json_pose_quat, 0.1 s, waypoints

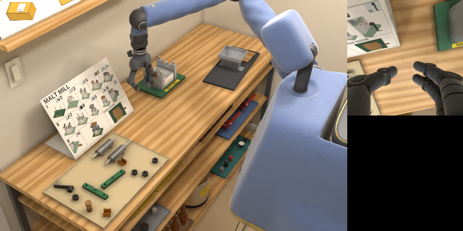R 831 -279 174, 1 -2 -100, -30 -95 2, 33, tips 0 -28 177, 15 27 178, -15 27 179. Base. Camera -147 1031 1297, 41 -67 -63, -85 -53 1
{"arm": {"position": [0.831, -0.279, 0.174], "rotation": [0.010, 0.988, -0.153, 0.009], "gripper": 0.033, "thumb": [0.000, -0.028, 0.177], "index": [0.015, 0.027, 0.178], "middle": [-0.015, 0.027, 0.179]}, "base": [0.000, 0.000, 0.000]}

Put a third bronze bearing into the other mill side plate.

{"arm": {"position": [0.783, -0.163, 0.161], "rotation": [0.005, 0.976, -0.218, 0.003], "index": [0.015, 0.026, 0.178], "middle": [-0.015, 0.028, 0.179]}, "base": [0.000, 0.001, 0.000]}
